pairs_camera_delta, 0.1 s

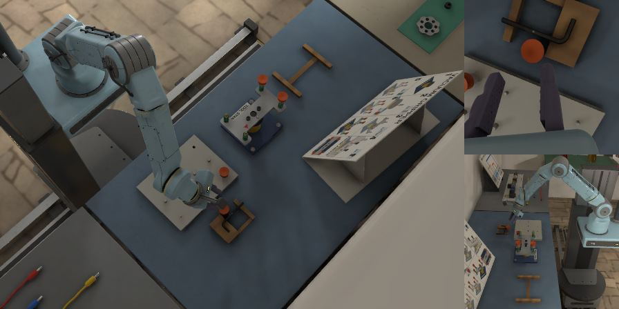R -53 146 1563, 52 42 75, -22 91 -36, 41. Base. Camera 2387, 2 -37 -93

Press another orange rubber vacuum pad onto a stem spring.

position x=+2 y=+9 z=+10 rotation rx=-0.4 ry=+0.3 rz=+0.4 | base forward=+0 left=+0 turn_left=+0.0
